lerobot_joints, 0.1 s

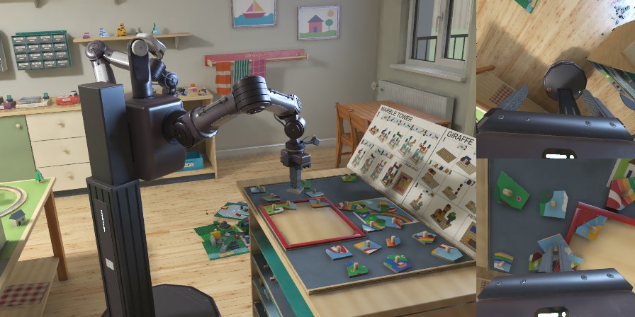R joints 10 119 -20 120 -68 21 -49, 341 -448 75, 0 0 -100, -25 -97 0, 11. L joints 162 43 -117 141 -65 51 -172, 283 138 205, 0 0 -100, 0 -100 0, 110. Torso joints 585. Base. Camera -858 -1286 667, 70 64 -32, 67 -74 -4
{"right_j1.pos": 10.1, "right_j2.pos": 118.8, "right_j3.pos": -19.5, "right_j4.pos": 119.7, "right_j5.pos": -68.4, "right_j6.pos": 20.6, "right_j7.pos": -49.2, "right_grip.pos": 10, "left_j1.pos": 161.8, "left_j2.pos": 43.1, "left_j3.pos": -116.7, "left_j4.pos": 141.3, "left_j5.pos": -64.8, "left_j6.pos": 50.8, "left_j7.pos": -172.4, "left_grip.pos": 100, "t1.pos": 584.7, "forward.pos": 0.0, "left.pos": 0.0, "turn_left.pos": 0.0}

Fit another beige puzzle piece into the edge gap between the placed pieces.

{"right_j1.pos": 15.9, "right_j2.pos": 119.8, "right_j3.pos": -27.1, "right_j4.pos": 118.9, "right_j5.pos": -67.9, "right_j6.pos": 20.3, "right_j7.pos": -33.3, "right_grip.pos": 0, "left_j1.pos": 161.7, "left_j2.pos": 43.0, "left_j3.pos": -116.8, "left_j4.pos": 141.4, "left_j5.pos": -64.7, "left_j6.pos": 50.6, "left_j7.pos": -172.3, "left_grip.pos": 100, "t1.pos": 585.7, "forward.pos": 0.0, "left.pos": -0.1, "turn_left.pos": 0.0}
